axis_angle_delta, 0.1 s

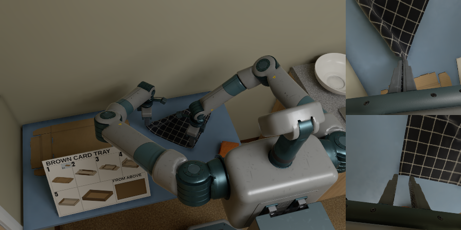R 511 73 72, 0 0 -100, 80 -60 0, 30. L 665 277 76, -1 0 -100, -99 17 1, 1. Base. Camera -306 437 1550, 55 -17 -82, -24 -97 4

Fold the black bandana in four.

right position: -0.3 0.2 -0.4; rotation: -0.01 0.01 1.00 10.0
left position: 0.0 0.0 0.0; rotation: 0.62 -0.19 0.76 0.1; gripper: 0.0
base: 0.0 0.0 0.0
